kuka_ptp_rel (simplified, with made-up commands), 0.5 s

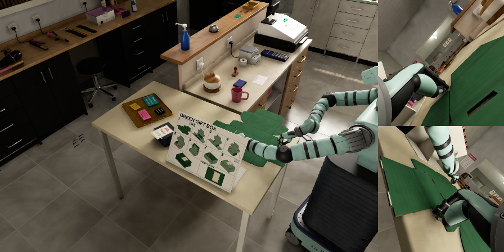R joints 77 7 -80 95 40 -80 97, 407 210 870, 20 17 -97, 74 62 26, 0, tips 11 37 101, 20 40 105, 3 38 103. L joints 56 50 -48 47 -11 -14 94, 747 437 870, 61 8 -79, -78 -13 -61, 0, tips 10 -40 102, 18 -39 104, 3 -43 106. Torso joints 230. Base. Camera -124 1462 2113, 55 -52 -65, -70 -72 -2

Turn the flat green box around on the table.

R: PTP_REL {A1 1.19, A2 4.02, A3 0.59, A4 4.45, A5 8.57, A6 0.20, A7 -4.97}
R: SET_index({index_x -1.1, index_y -0.8, index_z -0.1})
L: PTP_REL {A1 -1.13, A2 12.80, A3 -10.12, A4 19.36, A5 21.68, A6 -12.65, A7 -2.13}
L: SET_thumb({thumb_x 0.1, thumb_y -1.1, thumb_z -1.1})
L: SET_index({index_x -0.1, index_y 0.4, index_z -0.2})
L: SET_middle({middle_x 0.0, middle_y 0.0, middle_z -0.4})
